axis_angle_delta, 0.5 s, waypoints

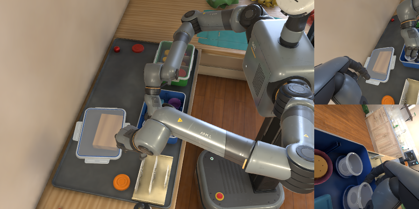R 518 33 56, 37 15 -92, -31 95 4, 33, tips 17 10 124, 26 77 125, 6 44 68, -13 41 61. L 581 268 264, 0 0 -100, -64 77 0, 37, tips 17 -10 123, 27 -82 125, 6 -44 74, -13 -40 67. Camera 549 785 1126, -5 -63 -78, -100 7 0

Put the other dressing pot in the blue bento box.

right position: 0.1 0.0 -0.9; rotation: -0.01 -0.22 -0.97 0.1; gripper: 3.6; thumb: 0.0 -0.2 0.0; index: 0.0 0.2 0.0; middle: 0.0 0.0 0.0; ring: 0.0 0.0 0.0
left position: 0.0 0.0 0.0; rotation: 0.07 0.58 0.81 0.1; gripper: 3.7; thumb: 0.0 0.1 0.0; index: 0.0 0.0 0.0; middle: 0.0 0.0 0.0; ring: 0.0 0.0 0.0
